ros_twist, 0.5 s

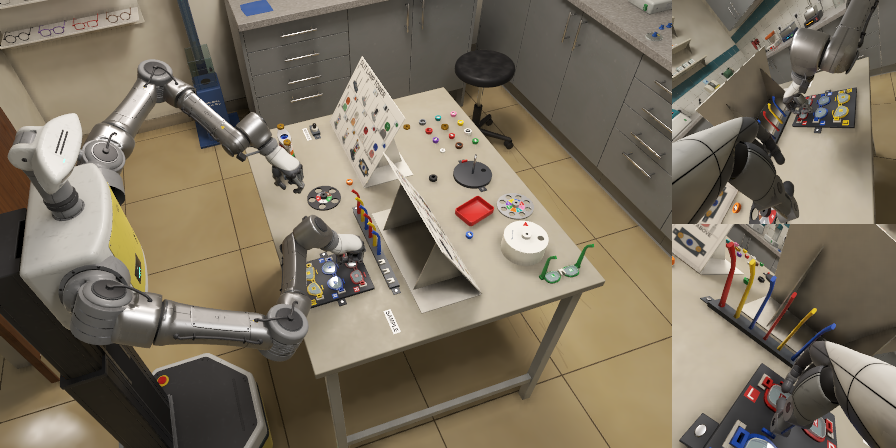R 684 31 19, 1 0 -100, 100 0 1, 1, tips 18 38 120, 19 63 120, 7 47 74, -11 43 66. L 569 270 153, 0 -1 -100, -72 70 0, 15, tips 16 -29 122, 18 -72 123, 7 -47 80, -11 -44 71. Base. Camera 411 -929 1298, 16 65 -74, 95 -31 -7

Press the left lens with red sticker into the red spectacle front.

right_twist: {linear: {x: 0.003, y: -0.001, z: 0.039}, angular: {x: 0.00, y: 0.00, z: 0.00}}
right_gripper: {position: 0.006}
right_thumb: {thumb_x: -0.001, thumb_y: -0.017, thumb_z: 0.002}
right_index: {index_x: -0.001, index_y: 0.017, index_z: 0.004}
right_middle: {middle_x: 0.000, middle_y: -0.004, middle_z: 0.004}
right_ring: {ring_x: 0.000, ring_y: 0.000, ring_z: 0.007}
left_twist: {linear: {x: 0.002, y: 0.001, z: -0.002}, angular: {x: 0.00, y: 0.00, z: 0.00}}
left_gripper: {position: 0.015}
left_thumb: {thumb_x: 0.000, thumb_y: 0.000, thumb_z: 0.000}
left_index: {index_x: 0.000, index_y: 0.000, index_z: 0.000}
left_middle: {middle_x: 0.000, middle_y: 0.000, middle_z: 0.000}
left_ring: {ring_x: 0.000, ring_y: 0.000, ring_z: 0.000}
cmd_vel: {linear: {x: 0.000, y: 0.000}, angular: {z: 0.000}}
